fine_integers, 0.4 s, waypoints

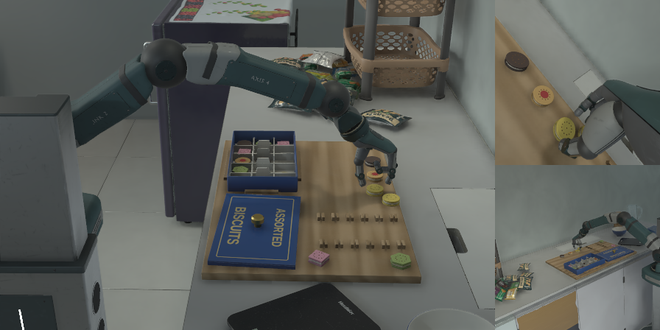R 187 -721 52, -1 0 -100, 17 -99 0, 27, tips 15 18 124, 15 77 125, 6 43 74. Base. Camera -1228 -470 783, 90 3 -44, 2 -100 -1
18727,-72062,5175,31277,2687,-189,2748,1471,1751,12404,1511,7684,12516,616,4314,7365,0,0,0

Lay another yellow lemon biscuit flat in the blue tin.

18710,-72113,3651,31267,2702,-167,2776,1485,1723,12405,1514,7697,12516,617,4315,7377,-4,0,5
